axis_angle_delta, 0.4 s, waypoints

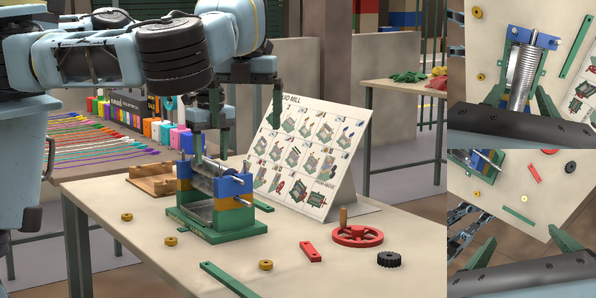R 397 -358 315, -1 0 -100, 70 -71 0, 106. L 491 -40 168, -1 1 -100, 100 1 -1, 58. Base. Camera -226 -1389 544, 47 85 -23, 87 -49 -2

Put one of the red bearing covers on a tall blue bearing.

right position: -0.1 0.0 0.0; rotation: 0.06 -1.00 -0.04 0.2
left position: 0.3 6.7 4.0; rotation: -0.63 0.00 0.78 5.8; gripper: 9.8
base: 0.0 0.0 0.0
